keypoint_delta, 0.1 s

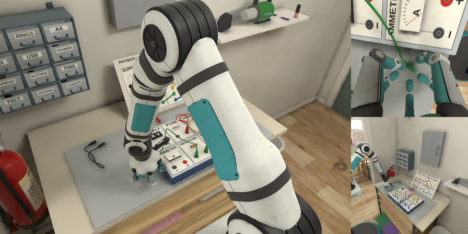R -89 766 615, 7 96 28, -23 29 -93, 37, tips 0 -26 133, 33 -11 146, 15 21 133, -15 21 133, -33 -10 147. Base. Camera 811, 1 63 77, 100 -1 0

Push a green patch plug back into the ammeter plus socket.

R506501497474502499496500504i500500500m500500500r499500500l500500500 B500500500
